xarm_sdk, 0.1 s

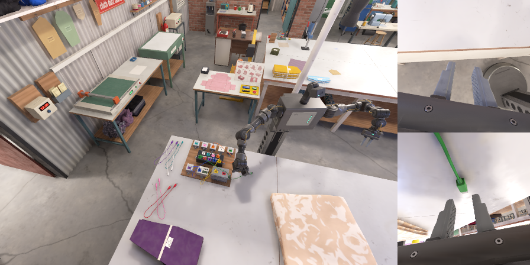R 473 -462 935, -16 66 -73, -97 -24 0, 27. L 334 522 1166, 46 -27 -85, -50 -87 0, 27. Base. Camera 1267 -906 2391, -66 -1 -75, -1 100 -1
right.set_servo_cartesian([472.6, -462.0, 934.8, -179.8, 42.9, -76.0])
right.set_gripper_position(207)
left.set_servo_cartesian([334.1, 522.0, 1165.6, 179.8, -31.9, -29.8])
left.set_gripper_position(207)
base.move(0.0, 0.0, 0.0)

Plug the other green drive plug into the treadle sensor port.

right.set_servo_cartesian([472.7, -462.0, 934.7, -179.7, 42.9, -75.9])
left.set_servo_cartesian([334.5, 522.6, 1165.0, 179.7, -31.9, -29.8])
